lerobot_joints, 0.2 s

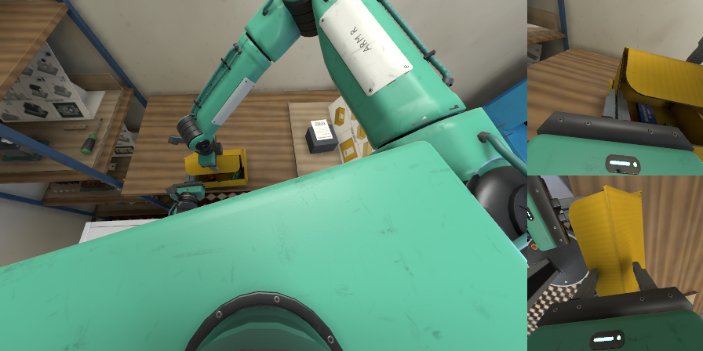R joints 101 -2 -128 103 82 -55 30, 474 58 185, 17 -4 -99, 96 -24 17, 65. L joints -22 9 -13 110 -26 -9 32, 497 172 107, 96 -19 -19, -19 -98 3, 2. Torso joints 804. Base. Head -18 66. Camera 110 -17 771, 38 -12 -92, -31 -95 0
{"right_j1.pos": 100.8, "right_j2.pos": -2.2, "right_j3.pos": -128.2, "right_j4.pos": 102.6, "right_j5.pos": 82.4, "right_j6.pos": -54.7, "right_j7.pos": 30.4, "right_grip.pos": 59, "left_j1.pos": -21.9, "left_j2.pos": 9.3, "left_j3.pos": -13.4, "left_j4.pos": 110.1, "left_j5.pos": -26.2, "left_j6.pos": -8.9, "left_j7.pos": 31.7, "left_grip.pos": 2, "t1.pos": 804.1, "forward.pos": 0.0, "left.pos": 0.0, "turn_left.pos": 0.0, "pan.pos": -17.8, "tilt.pos": 66.3}

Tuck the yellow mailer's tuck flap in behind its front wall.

{"right_j1.pos": 98.1, "right_j2.pos": -1.5, "right_j3.pos": -128.7, "right_j4.pos": 100.0, "right_j5.pos": 80.3, "right_j6.pos": -54.9, "right_j7.pos": 28.9, "right_grip.pos": 36, "left_j1.pos": -22.0, "left_j2.pos": 9.4, "left_j3.pos": -13.6, "left_j4.pos": 110.3, "left_j5.pos": -26.3, "left_j6.pos": -9.2, "left_j7.pos": 31.6, "left_grip.pos": 0, "t1.pos": 803.9, "forward.pos": 0.2, "left.pos": 0.1, "turn_left.pos": 0.0, "pan.pos": -17.7, "tilt.pos": 66.3}
